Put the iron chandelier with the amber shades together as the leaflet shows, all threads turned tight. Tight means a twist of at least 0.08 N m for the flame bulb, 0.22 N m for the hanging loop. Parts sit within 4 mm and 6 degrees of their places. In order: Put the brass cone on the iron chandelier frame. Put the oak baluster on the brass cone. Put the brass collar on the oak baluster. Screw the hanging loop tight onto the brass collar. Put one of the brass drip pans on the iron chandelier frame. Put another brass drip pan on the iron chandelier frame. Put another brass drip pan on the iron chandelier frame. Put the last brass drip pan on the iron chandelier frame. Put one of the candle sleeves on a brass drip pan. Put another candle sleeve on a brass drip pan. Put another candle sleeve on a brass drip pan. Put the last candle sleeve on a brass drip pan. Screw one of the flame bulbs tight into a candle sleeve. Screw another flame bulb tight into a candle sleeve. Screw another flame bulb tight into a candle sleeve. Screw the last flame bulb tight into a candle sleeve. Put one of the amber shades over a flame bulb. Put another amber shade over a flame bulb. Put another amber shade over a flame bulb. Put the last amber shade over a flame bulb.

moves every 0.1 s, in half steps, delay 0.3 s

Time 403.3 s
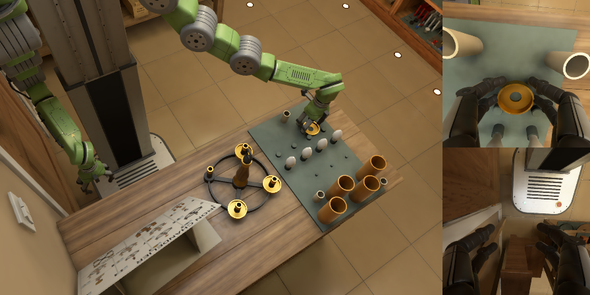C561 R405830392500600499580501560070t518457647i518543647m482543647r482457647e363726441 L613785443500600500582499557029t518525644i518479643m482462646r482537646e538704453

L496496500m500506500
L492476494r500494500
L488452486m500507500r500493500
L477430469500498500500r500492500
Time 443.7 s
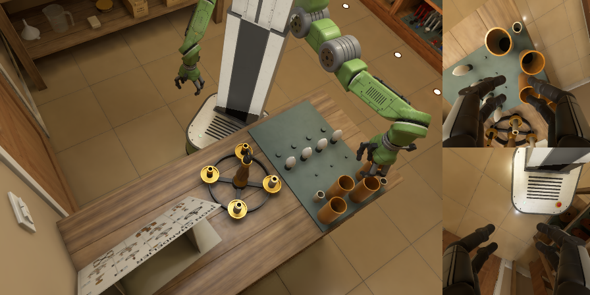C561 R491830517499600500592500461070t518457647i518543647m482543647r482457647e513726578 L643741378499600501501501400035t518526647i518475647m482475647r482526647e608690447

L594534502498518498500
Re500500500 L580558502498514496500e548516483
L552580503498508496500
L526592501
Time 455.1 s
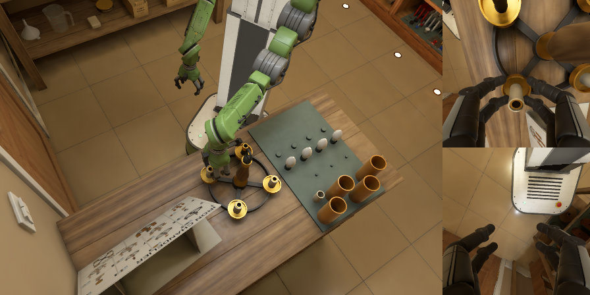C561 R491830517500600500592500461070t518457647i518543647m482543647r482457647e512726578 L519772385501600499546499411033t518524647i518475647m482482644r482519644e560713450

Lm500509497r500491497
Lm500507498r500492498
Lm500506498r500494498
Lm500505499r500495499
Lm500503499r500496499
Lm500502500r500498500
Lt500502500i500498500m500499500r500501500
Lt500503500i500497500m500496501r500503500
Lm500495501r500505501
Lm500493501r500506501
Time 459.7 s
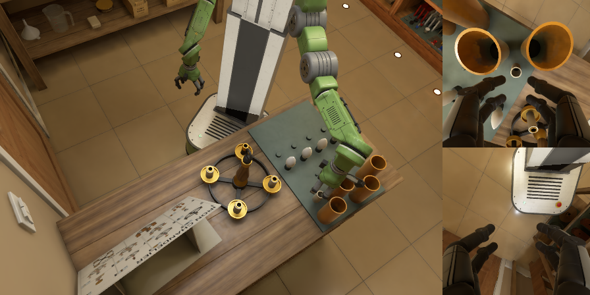C561 R491830517499600500592501461070t518457647i518543647m482543647r482457647e512726578 L608760367500600500446500416036t518526647i518474647m482474646r482526646e595701443

L498498504
hold
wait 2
L498504502500486500500
L496514502500474500500
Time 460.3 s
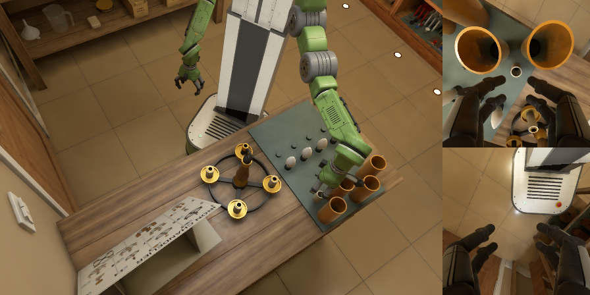C561 R491830517499600500592501461070t518457647i518543647m482543647r482457647e512726578 L608760367500600500446500416036t518526647i518474647m482474646r482526646e595702443

L496542502500480500500
L498566502
L500568502
L500552502t500497500i500503500m500502500r500498500
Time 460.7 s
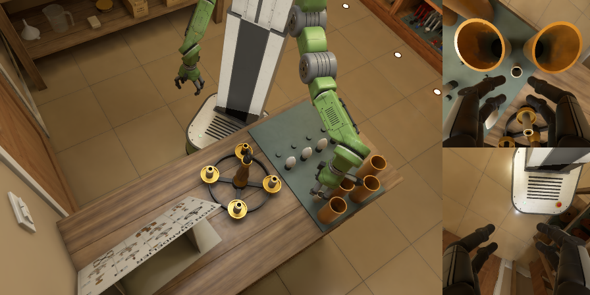C561 R491830517499600500592501461070t518457647i518543647m482543647r482457647e512726578 L607763367500600500456500410036t518526647i518474647m482474646r482526646e595703443

L500530502t500492500i500505500m500505500r500492500
L500512502t500495500i500505500r500490500
Lt500495500i500505500m500505500r500495500
Lt500496500i500505500m500505500r500496500
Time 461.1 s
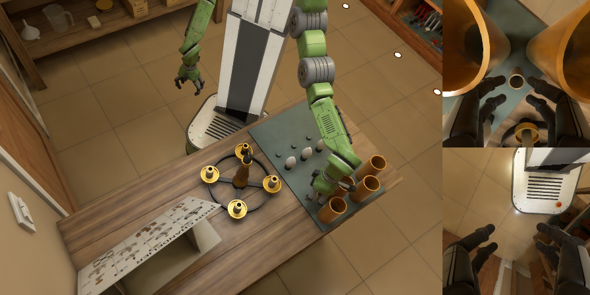C561 R491830516499600500592501461070t518457647i518543647m482543647r482457647e513726578 L607776367500600501457501410033t518524647i518475647m482475646r482525646e595707442

Lt500499500i500501500m500505500
Lt500495498i500509497m500507498r500492498
Lt500485494i500523491m500519492r500480491
Lt500478490i500531485m500526486r500472485
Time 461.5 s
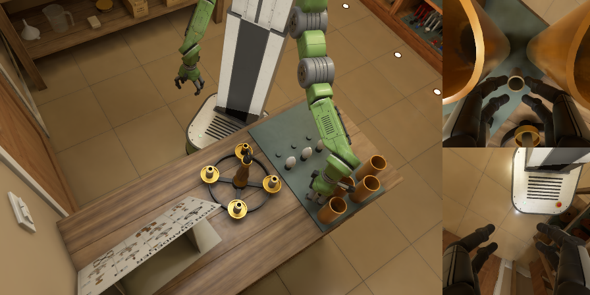C561 R491830517499600500592501461070t518457647i518543647m482543647r482457647e512726578 L607777367500600500457500410024t518519647i518479647m482480646r482518647e595708442

Lt500481492i500527488m500518491r500481490
Lt500482493i500525490m500511496r500489496
L498494504t500485495i500521492m500507498r500492498
L492478506500496500500t500486495i500520493m500506498r500494498
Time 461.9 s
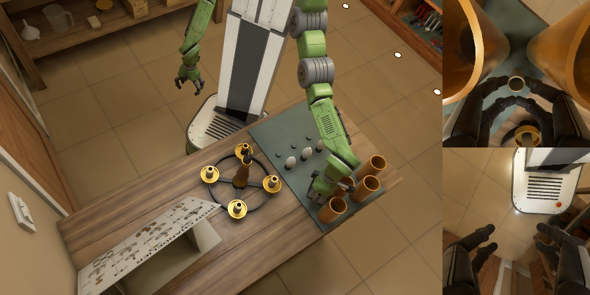C561 R491830517499600500592501461070t518457647i518543647m482543647r482457647e512726578 L607777367500600500457500410021t518518646i518481646m482493642r482505641e595708442

L480460509500492500500t500488496i500518494m500504498r500496498
L452454515500480500500t500490496i500515495m500502499r500499499
L429456524500468500500t500492497i500512496m500499500r500501500
L415460528500464500500t500493498i500511497m500498501r500502501
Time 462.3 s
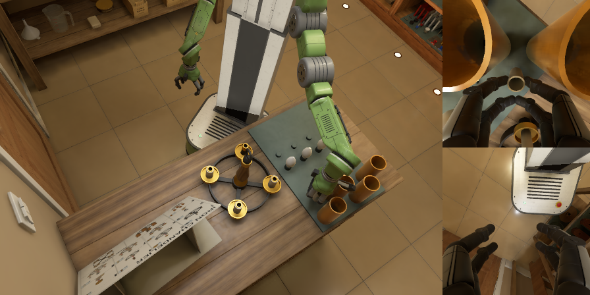C561 R491830516499600500592501461070t518457647i518543647m482543647r482457647e512726578 L606774367500600500459500409021t518518647i518481647m482493643r482505643e594708443

L415464528500464500500i500510497m500497501r500502501
L427470524502468502500t500493498
L444476519502474502500i500509497r500502501
L470486511t500494498
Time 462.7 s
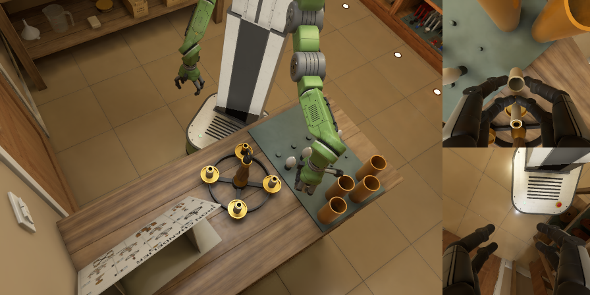C561 R491830517499600500592501461070t518457647i518543647m482543647r482457647e512726578 L591765371500600499480499402022t518518647i518480647m482491644r482507643e589708448

L490496504502496500500m500499501
Li500508498
Lm500499500r500501500
hold
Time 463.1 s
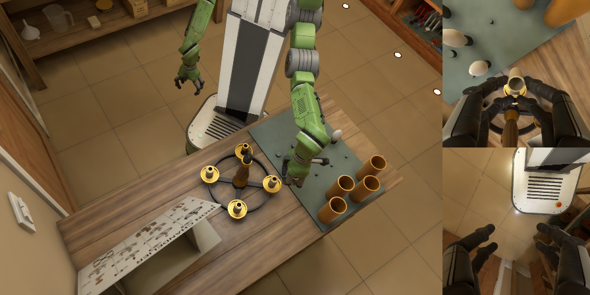C561 R491830517499600500592500461070t518457647i518543647m482543647r482457647e512726578 L581761374500600499495499400022t518518647i518480647m482489644r482508644e585708451

Lm500499500r500501500
B498496500
Li500509497m500501500 B492486500
Lt500493498i500510497r500499500 B484472500
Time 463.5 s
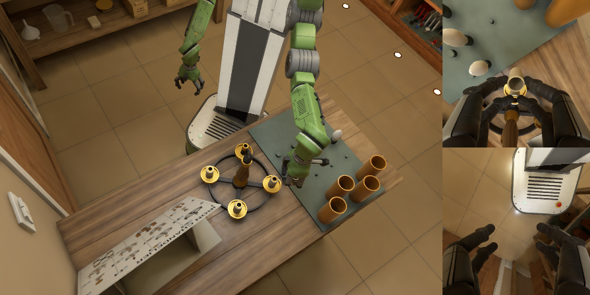C561 R491830517499600500592501461070t518457647i518543647m482543647r482457647e512726578 L581761374500600500495500400022t518518647i518480647m482488644r482509644e585708451

L494492510498500500500 B477461500
L490488516 B474456499
B475457499
Lt500494498i500508497m500499500r500501500 B479465500
